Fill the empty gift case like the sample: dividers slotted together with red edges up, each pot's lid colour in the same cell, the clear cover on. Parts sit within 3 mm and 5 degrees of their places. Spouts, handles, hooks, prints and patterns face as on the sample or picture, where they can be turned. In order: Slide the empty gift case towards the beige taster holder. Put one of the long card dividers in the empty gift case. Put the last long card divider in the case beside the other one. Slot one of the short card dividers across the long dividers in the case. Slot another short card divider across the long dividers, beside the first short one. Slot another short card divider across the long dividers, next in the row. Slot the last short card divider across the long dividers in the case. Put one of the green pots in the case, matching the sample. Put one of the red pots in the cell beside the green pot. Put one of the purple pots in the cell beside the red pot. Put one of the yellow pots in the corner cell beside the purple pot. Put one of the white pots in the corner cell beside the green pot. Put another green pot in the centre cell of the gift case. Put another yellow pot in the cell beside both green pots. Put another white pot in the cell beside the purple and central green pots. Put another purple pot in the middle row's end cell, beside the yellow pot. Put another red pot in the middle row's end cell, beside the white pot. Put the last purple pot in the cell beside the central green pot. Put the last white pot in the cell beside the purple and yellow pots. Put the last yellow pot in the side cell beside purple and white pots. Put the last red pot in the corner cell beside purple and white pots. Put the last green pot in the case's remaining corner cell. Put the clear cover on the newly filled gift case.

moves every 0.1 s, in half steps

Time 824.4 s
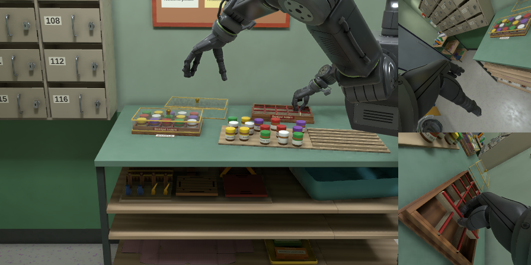C520 R608636709496597525400494507000t514534604i521544604m506544605r492536547l481535543e668560643 L500559524500600500586500450080t513510603i518411604m503410605r489410602l476412586e544504440

R500514498
R500512498
R500508498t503525488i496490495m498487492
Rt501509497i499497499m499496498
R500502498t500499500i500501500m500501500
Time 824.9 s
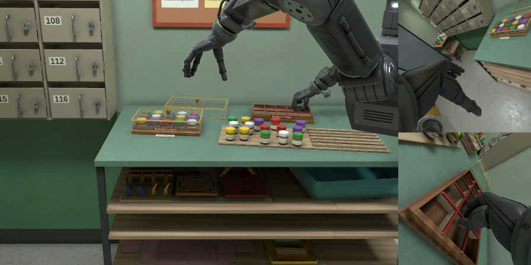C520 R608639708496597526400494507000t513533604i520545604m506544605r492536547l481535543e667561644 L501559524500600500586500450080t513510603i518411604m503410605r489410602l476412586e544504440

Rt500499500i501501500
Rt500498500i501502500m500502500
Rt501498500i501502500m500502500
Rt500496500i500505500m500507500r500499501l500500501
Rt500495500r500498503l500499503
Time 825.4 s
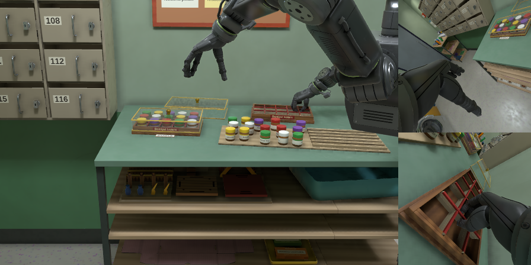C520 R608639709496597525400494507006t514530605i522548605m506548605r492536547l481535543e667561644 L500559524500600500586500450080t513510603i518411604m503410605r489410602l476412586e544504440

Rt499497500i499504501r500498505
Ri499502501r500500504l501499505
Rr500500502l501500503
Rr500500502
Rl500500501
Rl500500501
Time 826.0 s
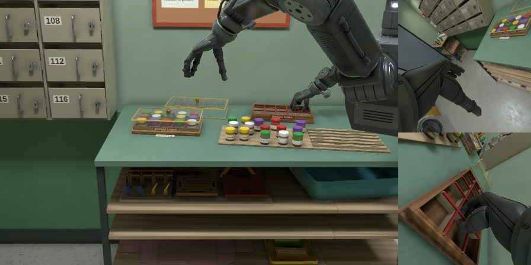C520 R608639709496597525400494507013t513526605i520552606m506552605r492534554l482534549e667561644 L501559524500600500586500450080t513510603i518411604m503410605r489410602l476412586e544504440

Rr500500502l500500501
Rl500500501
R500496498
R500484498r500499501l501499501
R501466496
R495442493500502502500
R484428487500504500500t500498500i500503500m499502500
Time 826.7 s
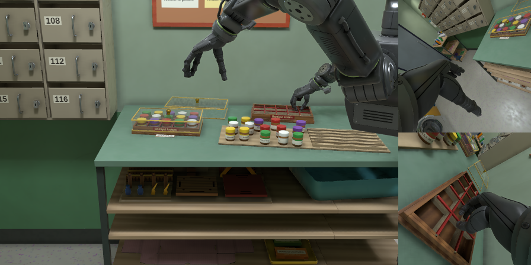C520 R608633708496597525400494508013t513526605i520552606m506552605r492534555l482533550e669559643 L501559524500600500586500450080t513510603i518411604m503410605r489410602l476412586e544504440

R460434474496508499500t500492500i500508500m499508500
R432450459494514499500t500487500i500514500m500513500
R400470443490520500500t500485500i500514500m500514500
R376484431488526500500m500510500
R361492424487528502500
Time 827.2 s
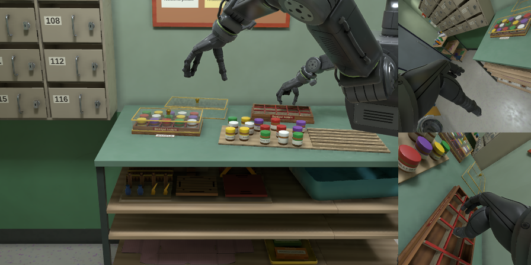C520 R589625698500598519402496521045t512511605i520568606m505568605r492534555l482533550e669557643 L500559524500600500586500450080t513510603i518411604m503410605r489410602l476412586e544504440

R358494421487530502500
R358496421487530502500e417526522
R358496419487530502500
R358496419489530504500
R358496419487532504500
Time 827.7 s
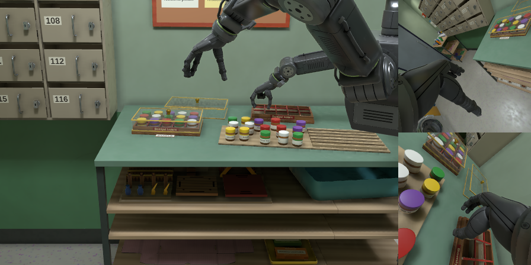C520 R559625680502600509409498542047t512510605i520568606m505569605r492533555l482533550e652563647 L500559524500600500586500450080t513510603i518411604m503410605r489410602l476412586e544503440

R362498422487530506500
R367498425485530505500
R384500432489524506500
R405502442493520505500
R438504460497514504500
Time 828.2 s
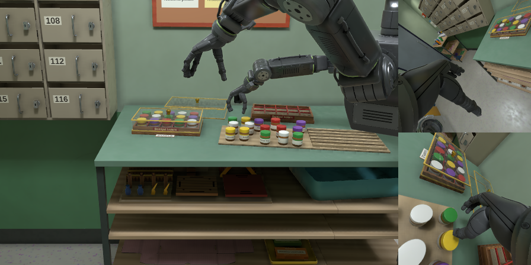C520 R533625665500600500419500558047t512510605i520568606m505569605r492533555l482533550e628570646 L500559524500600500586500450080t513510603i518411604m503410605r489410602l476412586e544504440

R465506477e461506491
hold
R496502497
R500500498500500500500
hold
hold
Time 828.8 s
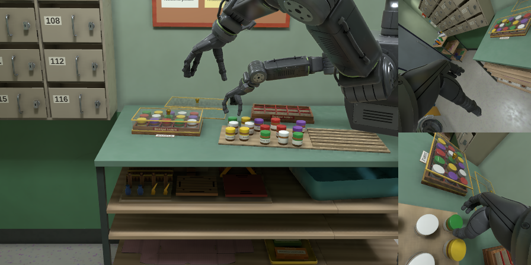C520 R529626663500600500420500560047t512510605i520568606m505569605r492533555l482533550e623571644 L500559524500600500586500450080t513510603i518411604m503410605r489410602l476412586e544504440

hold
hold
R502498500
R504498501
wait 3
R500508498
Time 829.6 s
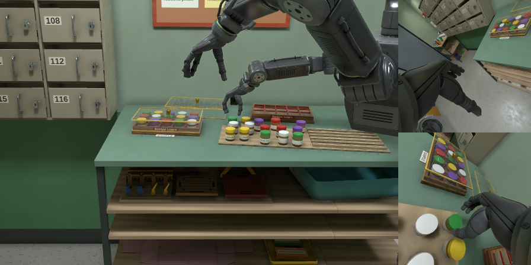C520 R530626663500600500420500560047t512510605i520568606m505569605r492533555l482533550e624571645 L500559524500600500586500450080t513510603i518411604m503410605r489410602l476412586e544504440

R502516498
R502528498
R502534498t500504500i500497500m500497500
R502530498t500507500i500495500m500495500
R502520498
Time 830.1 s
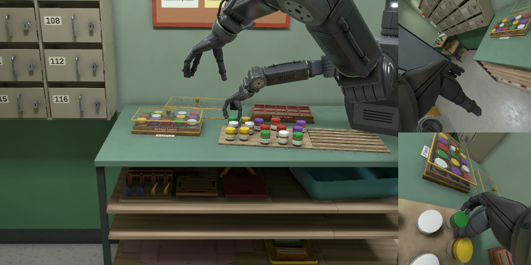C520 R530632663500600500420500560039t512514605i520565606m505566605r492533555l482533550e623573644 L500559524500600500586500450080t513510603i518411604m503410605r489410602l476412586e544504440

Rt500505500i500494500m500495500
Rt500504500i500494500m500495500
Rt500504500i499494500m500495500
Rt500499500i499500500m500495500
Rt501505499i499497499m500499499
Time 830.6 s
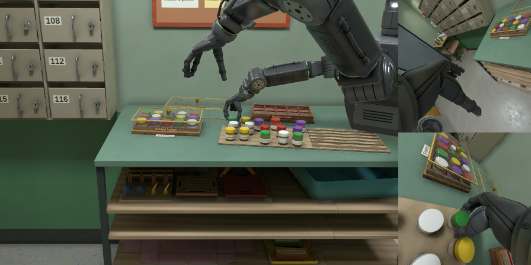C520 R530633663500600500420500560034t512515605i520561606m505560606r492533555l482533550e623574643 L500559524500600500586500450080t513510603i518411604m503410605r489410602l476412586e544504440

R500498500t501511498i499495499m500498499r500500498l500500498
R500484500t501514498i500494499m500497499
R502468500t501510498i500495499m500497499r500500497
R502444498i500494499m500496499l501500498
R508428499r500500498
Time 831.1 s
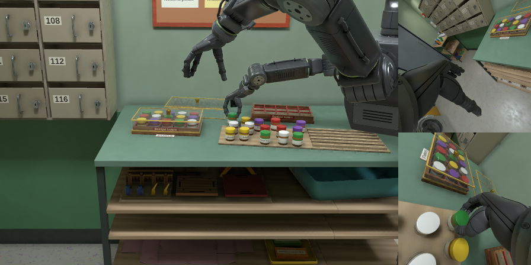C520 R530627663500600500420500560032t513517604i521561606m505561605r492533552l483533547e623572644 L500559524500600500586500450080t513510603i518411604m503410605r489410602l476412586e544504440

R525428509500504500500t501511498i499493499m500495499r500500498l501500498
R547440519500508500500t501512497i499492498m500494498r500500498l500500498
R577458534500514500500t501513497r500500498l500500498e566470516
R602476545500518500500r500500498l500500498
R626488557500520498500r500500498
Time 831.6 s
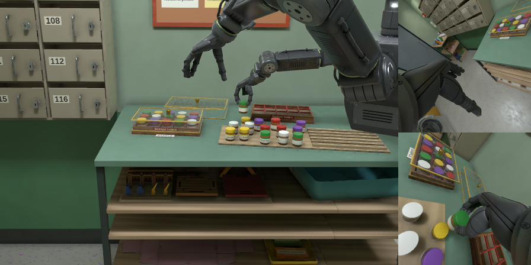C520 R543617670500600500426499567031t512517604i521560605m505561605r492533550l483533544e634566647 L500559524500600500586500450080t513510603i518411604m503410605r489410602l476412586e544504440

R639494562500522498500l500501499
R647496565500524500500
R649498566498526500500r499501499
R649498566498526500500
R647498565500524498500
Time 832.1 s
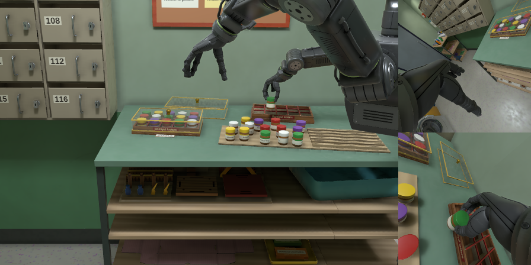C520 R575617685500600500439500579031t512517604i521560605m505561605r492534548l482534544e659560646 L501559524500600500586500450080t513510603i518411604m503410605r489410602l476412586e544504440

R641502564500524498500
R632510558500522498500r500501499l500501499
R607524548500518500500
R581536535500514500500
R547536519
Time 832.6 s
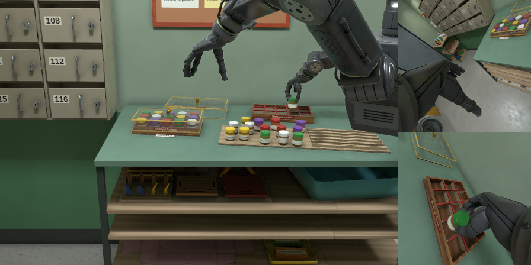C520 R599622696500600500451500587031t512517604i521560605m505561605r492535547l482535543e673553642 L501559524500600500586500450080t513510603i518411604m503410605r489410602l476412586e544504440

R521528508
hold
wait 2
R501498496
hold
R501500496
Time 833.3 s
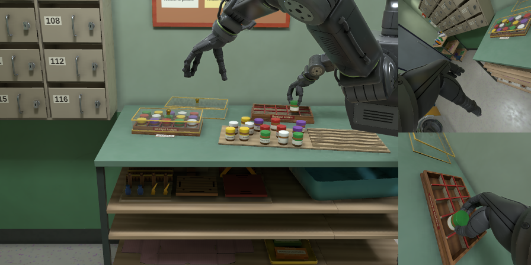C520 R600625697500600500451500587031t512517604i521560605m505561605r492535547l482535543e673554642 L501559524500600500586500450080t513510603i518411604m503410605r489410602l476412586e544504440

R503508496
R503518496
R503532496
R503542496
R502536498502500500500
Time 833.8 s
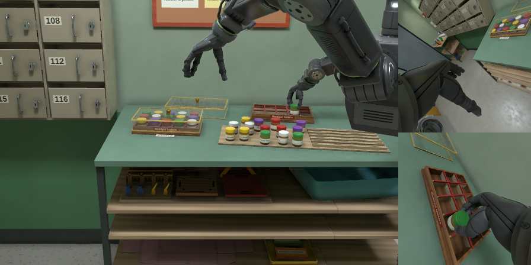C520 R601630697500600500451500587031t512517604i521560605m505561605r492535547l482535543e672555642 L501559524500600500586500450080t513510603i518411604m503410605r489410602l476412586e544504440

R500524498t501510498i499495499m500496499r500501500
R500512498t500503500i500498500m500499500
Rt500499500i500501500m500501500r500499500
Rt500499500i500501500m500501500r500499500
R500498498t500498500i500502500m500502500
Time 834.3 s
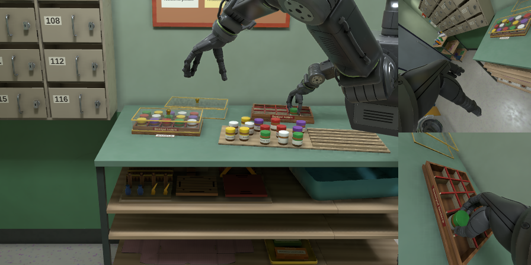C520 R601633697500600501451499587035t512515604i521562605m505562605r492534547l482535543e671556643 L501559524500600500586500450080t513510603i518411604m503410605r489410602l476412586e544504440

Rt500498500i500502500m500503500
Rt500495500i500506500m500506500r500500501l500500501
Ri499506500m500506500r500500503l501498502
Rr500499506l500498504
Rl500499503
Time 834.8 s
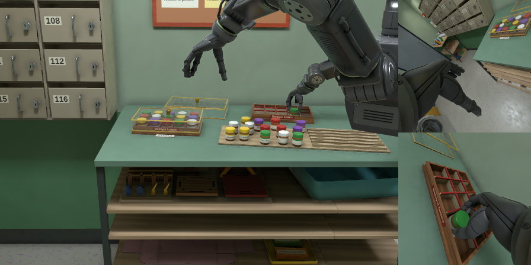C520 R601633697500600501451500587046t512510604i520568605m505569605r492534551l482533546e671556643 L500559524500600500586500450080t513510603i518411604m503410605r489410602l476412586e544504440

Rl500500502
Rr500500502l500500501
R501498496r500500502l500500501
Rl500500501
Rl500500501
Rl500500501
Rl501500502
hold
Rl500500501
R500490498l500500501
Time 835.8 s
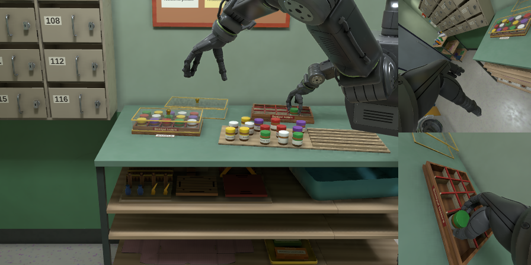C520 R601633697500600501451500587047t512510604i520569605m505569605r492533555l482533549e671556643 L500559524500600500586500450080t513510603i518411604m503410605r489410602l476412586e544504440

R499476496
R489462484500492500500
R475454461500480500500
R453460433500466500500
R432472406500450500500
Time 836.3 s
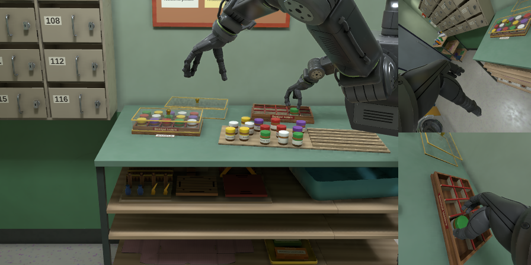C520 R597626691500600501443499582047t512510604i520569605m505569605r492533555l482533550e673554642 L501559524500600500586500450080t513510603i518411604m503410605r489410602l476412586e544504440

R415486387498440502500
R405494375498432502500
R408500378498434502500
R422502392500442500500
R442504418500458500500
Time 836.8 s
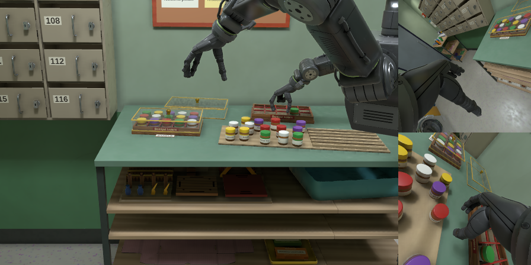C520 R578625667500600500413500549047t512510604i520569605m505569605r492533555l482533550e669557644 L500559524500600500586500450080t513510603i518411604m503410605r489410602l476412586e544504440

R465506449500474500500
R483506472498486502500
hold
R501502496
R502500498500500500500
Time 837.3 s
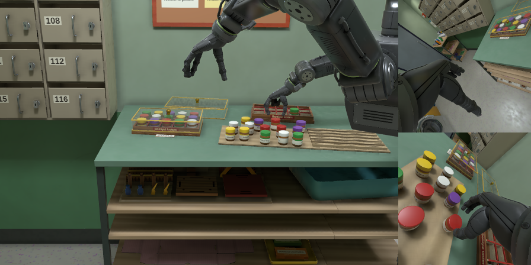C520 R573626660500600500407500538047t512510604i520569605m505569605r492533555l482533550e666559644 L500559524500600500586500450080t513510603i518411604m503410605r489410602l476412586e544504440

hold
hold
R501508496
R501518494502500500500
R501530494
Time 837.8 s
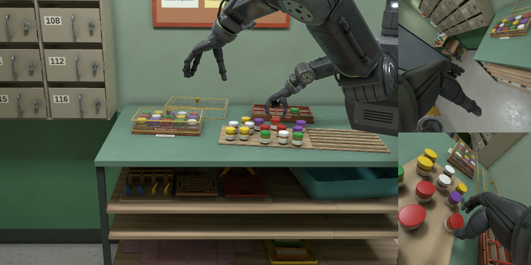C520 R573628660500600500407500538047t512510604i520569605m505569605r492533555l482533550e666559644 L500559524500600500586500450080t513510603i518411604m503410605r489410602l476412586e544504440

R501534496t500503500i500497500m500497500
R500530498t500505500i500495500m500495500
R500520498
Rt500505500i500495500m500495500
R502502498t500504500i500495500m500495500
